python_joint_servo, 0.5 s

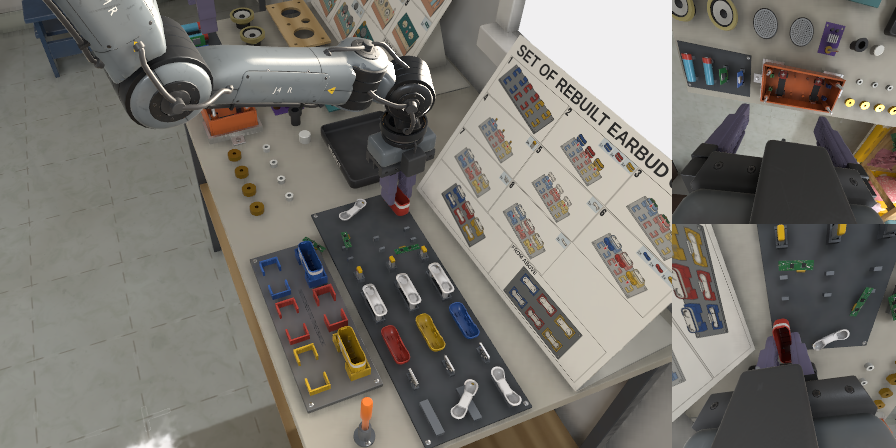R joints 8 -11 -8 64 29 -71 66, 443 -144 801, 0 1 -100, -99 -10 0, 21. L joints -33 -1 2 126 11 -93 -13, 240 270 945, 0 0 -100, 0 -100 0, 94. Torso joints 626. Base. Camera 87 -785 1552, 24 61 -75, 93 -36 0
right.servo_j([0.138, -0.184, -0.131, 1.120, 0.503, -1.244, 1.144])
right.gripper.move(0.021)
left.servo_j([-0.582, -0.011, 0.033, 2.200, 0.189, -1.618, -0.222])
left.gripper.move(0.094)
torso.move(0.626)
base.move(0.000, 0.000, 0.000)

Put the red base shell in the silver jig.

right.servo_j([0.053, -0.136, -0.184, 1.310, 0.571, -1.352, 1.111])
right.gripper.move(0.015)
left.servo_j([-0.584, -0.011, 0.032, 2.201, 0.189, -1.618, -0.222])
